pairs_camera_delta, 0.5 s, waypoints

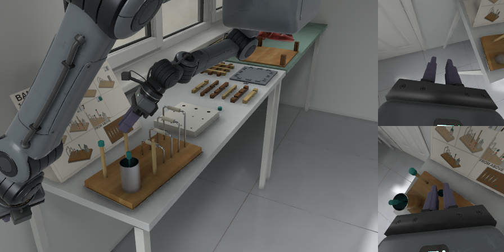R -200 0 1133, -63 74 24, -19 -45 87, 17. L -360 174 759, -39 44 81, 80 -28 54, 25. Base. Camera 1483, 0 -89 -46

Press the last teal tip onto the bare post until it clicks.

R: position x=-1 y=-1 z=-1 rotation rx=+0.3 ry=+0.1 rz=-0.2 grip=+17 | L: position x=+0 y=+0 z=+0 grip=+1 | base forward=+0 left=+0 turn_left=+0.0
